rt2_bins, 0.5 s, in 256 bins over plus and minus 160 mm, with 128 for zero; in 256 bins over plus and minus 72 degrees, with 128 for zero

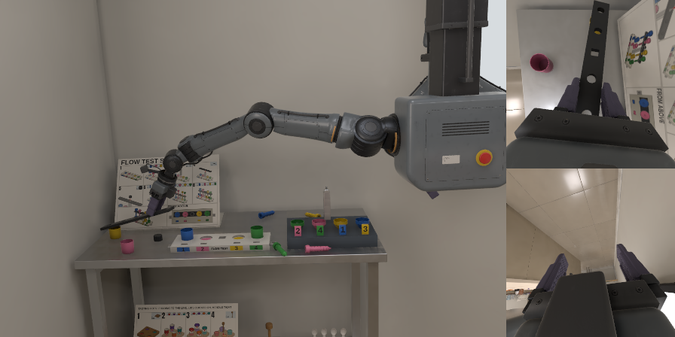R 214 -22 146, -11 -57 -81, 98 -18 0, 94. L 273 974 117, 15 45 -88, 95 -31 0, 41. Camera -1440 618 606, 98 -1 -20, -2 -100 -5

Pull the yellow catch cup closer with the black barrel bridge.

0 128 128 128 128 128 128 0 116 92 128 128 128 128 170
